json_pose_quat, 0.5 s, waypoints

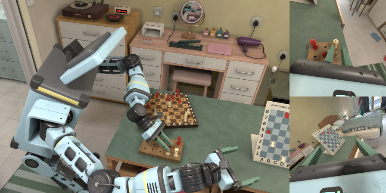R 787 -453 1168, 93 35 -8, 34 -93 -15, 110. L 555 -230 1001, 71 -43 -56, -52 -86 1, 23. Base. Camera 431 -981 1848, 1 80 -60, 100 0 2
{"right": {"position": [0.787, -0.453, 1.168], "rotation": [0.170, -0.731, -0.077, -0.656], "gripper": 0.110}, "left": {"position": [0.555, -0.230, 1.001], "rotation": [0.128, 0.852, -0.236, 0.449], "gripper": 0.023}, "base": [0.000, 0.000, 0.000]}

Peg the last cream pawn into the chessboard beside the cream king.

{"left": {"position": [0.556, -0.230, 0.976], "rotation": [0.125, 0.852, -0.237, 0.449]}}
